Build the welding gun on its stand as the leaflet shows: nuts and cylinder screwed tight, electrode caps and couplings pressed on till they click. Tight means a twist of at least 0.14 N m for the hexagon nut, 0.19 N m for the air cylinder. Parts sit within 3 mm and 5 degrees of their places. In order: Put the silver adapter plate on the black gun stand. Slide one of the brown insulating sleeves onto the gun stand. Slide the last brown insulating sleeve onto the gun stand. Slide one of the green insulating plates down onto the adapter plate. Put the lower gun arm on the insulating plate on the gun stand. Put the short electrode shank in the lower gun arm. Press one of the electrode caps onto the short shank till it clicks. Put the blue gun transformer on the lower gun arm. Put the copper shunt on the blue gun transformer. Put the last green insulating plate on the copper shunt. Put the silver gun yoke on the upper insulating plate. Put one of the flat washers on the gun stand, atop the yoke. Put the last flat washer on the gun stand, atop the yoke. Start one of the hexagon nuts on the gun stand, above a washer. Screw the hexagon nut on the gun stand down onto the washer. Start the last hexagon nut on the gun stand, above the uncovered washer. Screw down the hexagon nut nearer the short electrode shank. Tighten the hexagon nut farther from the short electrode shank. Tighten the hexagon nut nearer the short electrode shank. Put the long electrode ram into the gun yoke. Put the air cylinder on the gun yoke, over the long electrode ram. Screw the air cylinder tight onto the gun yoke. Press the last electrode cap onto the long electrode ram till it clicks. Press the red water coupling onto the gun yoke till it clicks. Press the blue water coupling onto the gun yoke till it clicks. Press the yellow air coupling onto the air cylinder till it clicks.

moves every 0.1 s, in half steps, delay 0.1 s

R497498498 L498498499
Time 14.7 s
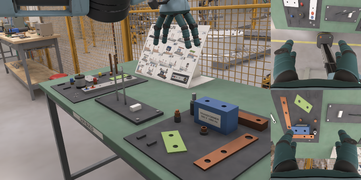C520 R532527436500600500439500579112t519434631i519566631m481566631r481434631e491490374 L424488506500600500561500421112t519566631i519434631m481434631r481566631e348434495

L496498502500498500500
L488498513503492500500
L471494536505480496500
L449492564509466494500e461504496
L425490591512450494500e442506495
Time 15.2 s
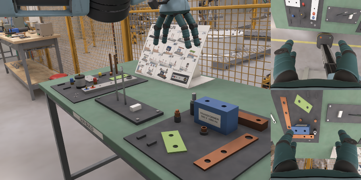C520 R532527436500600500439500579112t519434631i519566631m481566631r481434631e491490374 L423488509500600501565501424112t519566631i519434631m481434631r481566631e346435495

L399494610513436492500e427512492
L373502621513424489500e413524491
L353518626510414490500e403538491
L339538618505408489500e400554495
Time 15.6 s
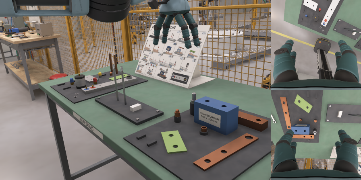C520 R532527436500600500439500579112t519434631i519566631m481566631r481434631e491490374 L408487526504600508586500450112t519566631i519434631m481434631r481566631e334437494

L338566602500408490500e404568497
R500500497 L349594583494410491500e413582501
L371620560489416492500e427594506
L403640539485424494500e445604515
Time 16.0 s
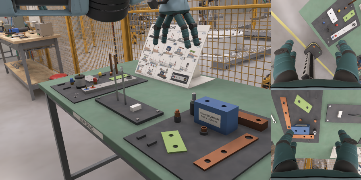C520 R531526436500600500439500579112t519434631i519566631m481566631r481434631e491490374 L381497545507599510600493501112t519566631i519434631m481434631r481566631e316449493

L439652516484434498500e465606521
L474654498483446503500e485606528
L505644486486456505500e501600533
L528628478488466506500e516590536
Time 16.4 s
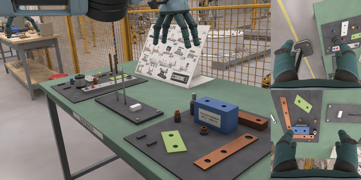C520 R531526436500600500439500579112t519434631i519566631m481566631r481434631e491490374 L368521550508600504591491541112t519566631i519434631m481434631r481566631e308466496

L543608474493476507500e526574536
L549588473496482509500e531560535
L548568475500488510500e532546531
L541550480503492507500
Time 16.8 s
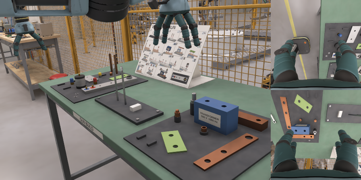C520 R532527436500600500439500579112t519434631i519566631m481566631r481434631e491490374 L374541547504600499583498556112t519566631i519434631m481434631r481566631e311479501

L532534483504496505500
L520520490
hold
L504502495
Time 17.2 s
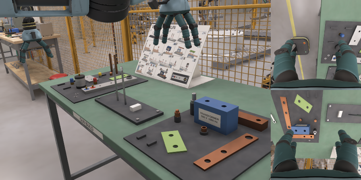C520 R532527436500600500439500579112t519434631i519566631m481566631r481434631e491490374 L380549545500600500581500559112t519566631i519434631m481434631r481566631e315483504

hold
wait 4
L499496494
hold
hold
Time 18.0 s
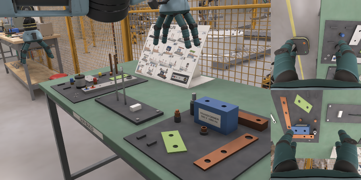C520 R532527436500600500439500579112t519434631i519566631m481566631r481434631e491490374 L380549544500600500581500559112t519566631i519434631m481434631r481566631e315483504

hold
hold
B505501499
B514501498
B523502498
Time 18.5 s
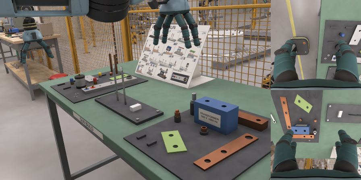C520 R532526436500600500439500579112t519434631i519566631m481566631r481434631e491490374 L381549544500600500581500559112t519566631i519434631m481434631r481566631e316483505

B531503497
B539505496
B545505495
B549505494
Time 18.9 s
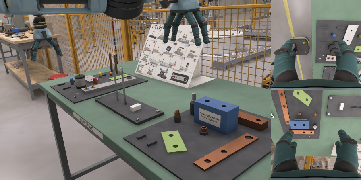C520 R542527444500600500440500580112t519434631i519566631m481566631r481434631e500490383 L392549553500600500581500558112t519566631i519434631m481434631r481566631e327484515

B551505494
B552505494
B550505495
L498498496 B546505495
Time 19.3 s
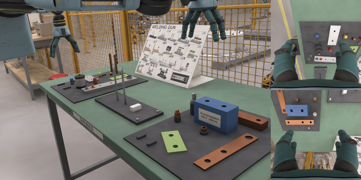C520 R559527456500600500441500581112t519434631i519566631m481566631r481434631e516490395 L411549568500600500582500557112t519566631i519434631m481434631r481566631e345483530

B541504495
B534504496
B526503497
B517502498
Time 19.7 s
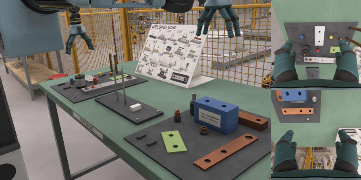C520 R572527466500600500442500581112t519434631i519566631m481566631r481434631e530491405 L425549580500600500583500556112t519566631i519434631m481434631r481566631e359483543

hold
hold
hold
hold
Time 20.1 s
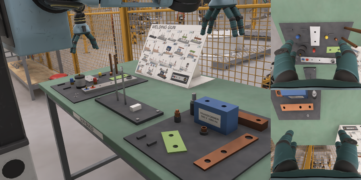C520 R577527469500600500442500582112t519434631i519566631m481566631r481434631e533491408 L430549583500600500583500555112t519566631i519434631m481434631r481566631e363483546

hold
hold
hold
hold
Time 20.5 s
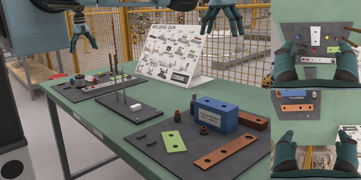C520 R576527469500600500442500582112t519434631i519566631m481566631r481434631e533490408 L430549583500600500583500555112t519566631i519434631m481434631r481566631e363483546

hold
E501505
E504521
E508538
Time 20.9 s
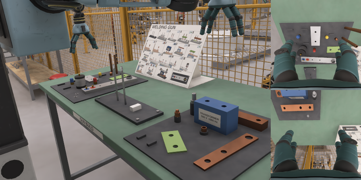C520 R576526468500600500442500582112t519434631i519566631m481566631r481434631e533490408 L430549583500600500583500555112t519566631i519434631m481434631r481566631e363483546

E509543
hold
hold
hold
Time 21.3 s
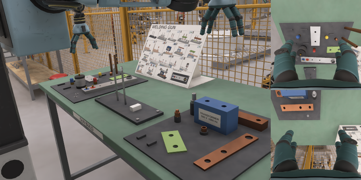C520 R576527469500600500442500582112t519434631i519566631m481566631r481434631e533490408 L430549583500600500583500555112t519566631i519434631m481434631r481566631e363483546

hold
hold
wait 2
R486508471500488500500 L500468497
R473518442500476500500e510524424 L497442500t500494500i500506500m500506500r500494500
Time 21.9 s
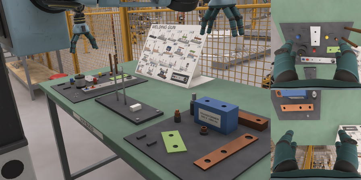C520 R576527469500600500442500582112t519434631i519566631m481566631r481434631e533490408 L430549583500600500583500555112t519566631i519434631m481434631r481566631e363483546

R455532404500462500500e513520374 L489430512t500488500i500512500m500512500r500488500
R442540381500452500500 L481446523t500488500i500512500m500512500r500488500
R433548367500446503500 L482508522t500489500i500511500m500511500r500489500
R429548362499444504500 L488576514t500489500i500511500m500511500r500489500
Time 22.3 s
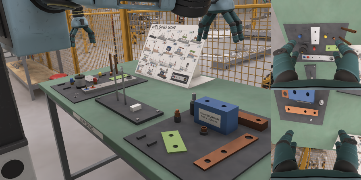C520 R571531456502600500428501570112t519434631i519566631m481566631r481434631e534494390 L429540585500600500583500555096t519556631i519443631m481443631r481557631e362482546

R430548363498444503500 L495624504t500489500i500511500m500511500r500489500
R430548363498444503500 L499642502502498501500t500489500i500511500m500511500r500489500
R429548364498442503500 L500648497t500498500i500503500m500503500r500497500
R430548363498442503500 L500644497t500488499i500518499m500518499r500482499
